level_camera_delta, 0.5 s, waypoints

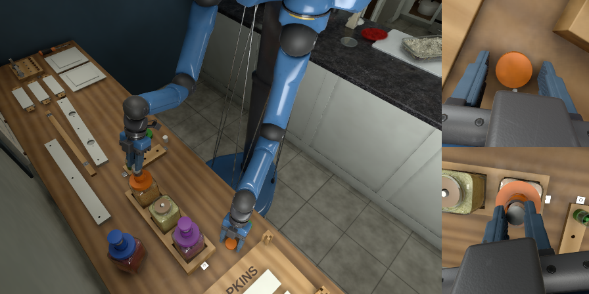R -291 794 548, -17 94 -30, -87 0 50, 23. L 51 1035 360, -17 94 -30, -87 0 50, 62. Base. Camera 1913, 1 78 62, 100 -1 0

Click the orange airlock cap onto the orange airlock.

R500500500500500500515 L500500500500500500466 B500500500
